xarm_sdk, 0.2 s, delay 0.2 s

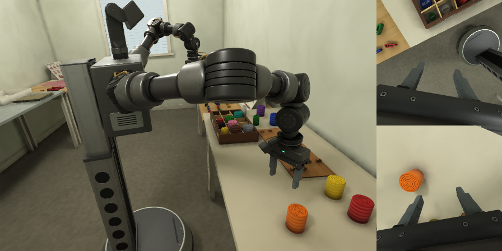R 517 -475 128, 0 0 -100, -34 94 0, 70. L 436 361 292, 0 0 -100, -75 -66 0, 62. Base. Camera 136 -952 571, 16 90 -41, 98 -21 -7
right.set_servo_cartesian([517.0, -474.6, 128.0, 179.9, 0.0, -159.9])
right.set_gripper_position(539)
left.set_servo_cartesian([435.6, 360.8, 292.4, -180.0, -0.2, -48.5])
left.set_gripper_position(477)
base.move(0.0, 0.0, 0.0)

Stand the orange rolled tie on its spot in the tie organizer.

right.set_servo_cartesian([515.7, -549.8, 110.5, 180.2, 0.0, -160.0])
left.set_servo_cartesian([435.8, 361.0, 292.4, -179.9, -0.2, -48.5])
